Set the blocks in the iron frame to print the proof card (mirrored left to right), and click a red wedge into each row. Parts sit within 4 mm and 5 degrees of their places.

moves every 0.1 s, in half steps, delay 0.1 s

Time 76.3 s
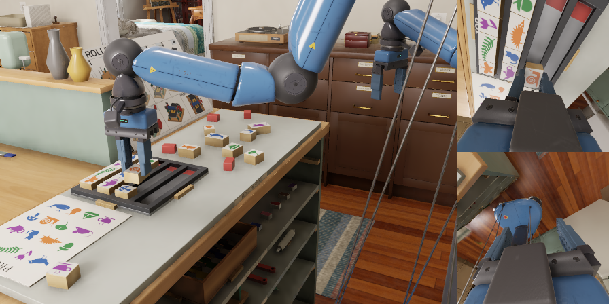C522 R614597579500600500580500560094e659560517 L451603468500600500593500462033e530556467

L502506511500518500500
L500512503
L500516500
L500514500
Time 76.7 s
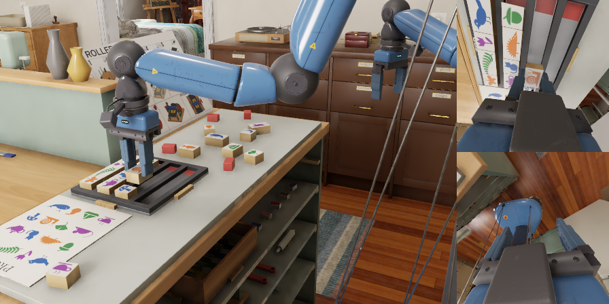C522 R614597579500600500580500560094e659560517 L451605470500600500588500452033e531556468

L500512500
L500508500
hold
hold
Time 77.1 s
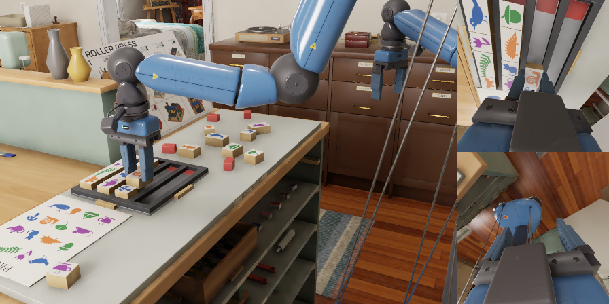C522 R614597579500600500580500560094e659560517 L451607470500600500588500452033e531557468

hold
L500504497
L499510494
L497514493
L497516493
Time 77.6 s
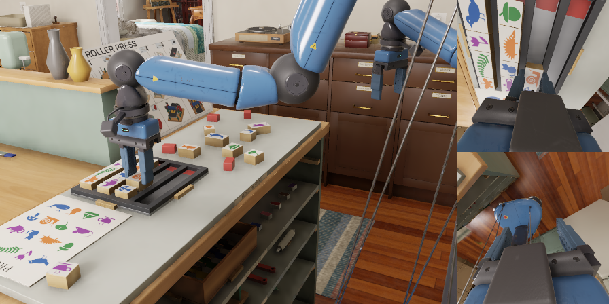C522 R614597579500600500580500560094e659560517 L451609469500600500588500452033e531557468

L496510492
L496504492500500500510
L499500494500500500506
hold
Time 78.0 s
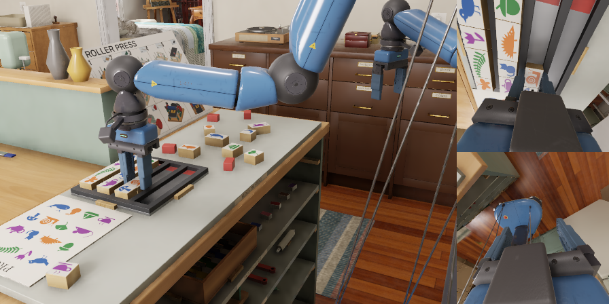C522 R614597579500600500580500559094e659560517 L450611468500600500588500452033e530556468

L500500497
L498500499
hold
L500498500
